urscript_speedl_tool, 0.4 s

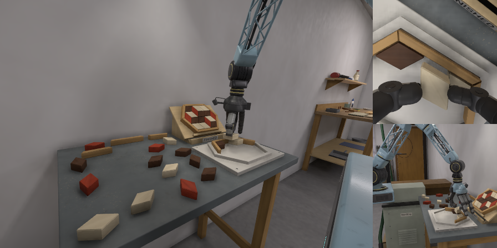R 221 222 753, -1 100 1, 41 -1 91, 30, tips 0 -28 158, 30 95 177, 0 26 160, -30 95 176. Base. Camera 295, 2 24 97, 100 -7 0

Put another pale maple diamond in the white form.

speedl(in_tool([-0.007, 0.006, 0.000, 0.01, 0.00, -0.02]), a=5)
rq_move(229)
set_thumb([0.000, 0.000, 0.000])
set_index([0.000, 0.000, 0.000])
set_middle([0.000, 0.000, 0.000])
set_ring([0.000, 0.000, 0.000])
set_base([0.000, 0.000, 0.000])
